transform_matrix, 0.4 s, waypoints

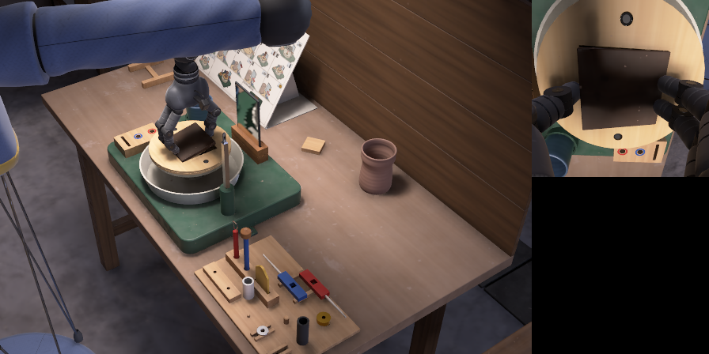R 600 -46 931, -2 0 -100, -100 -3 2, 85, tips 0 -56 177, 15 52 178, -15 52 178. Base. Camera -58 -1430 2106, 41 64 -65, 84 -54 0
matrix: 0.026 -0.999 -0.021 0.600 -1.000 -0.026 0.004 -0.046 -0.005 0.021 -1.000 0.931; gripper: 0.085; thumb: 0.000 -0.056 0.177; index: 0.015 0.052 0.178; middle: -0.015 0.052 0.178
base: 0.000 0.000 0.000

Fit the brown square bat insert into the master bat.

matrix: 0.027 -0.999 -0.022 0.599 -1.000 -0.027 0.004 -0.046 -0.005 0.022 -1.000 0.931; gripper: 0.090; thumb: 0.000 -0.059 0.177; index: 0.015 0.055 0.178; middle: -0.015 0.055 0.178
